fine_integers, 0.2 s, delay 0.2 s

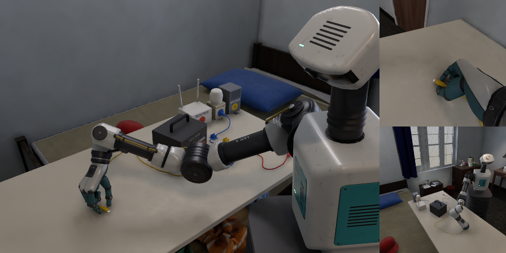R 608 -239 15, -22 15 -96, 54 84 1, 12, tips 15 27 124, 15 66 125, 6 44 74, -10 40 66, -22 39 60. Base. Camera 324 542 767, 1 -86 -51, -100 -1 -1
60792,-23910,1481,-8121,-27615,-1196,1239,1520,2749,12408,1542,6591,12528,627,4385,7397,-1044,4014,6602,-2165,3925,6007,0,0,0

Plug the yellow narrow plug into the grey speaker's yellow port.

60764,-23851,1235,-8108,-27588,-1220,594,1526,3151,12407,1544,6034,12537,609,4373,7374,-964,3993,6550,-2097,3990,5956,2,2,1
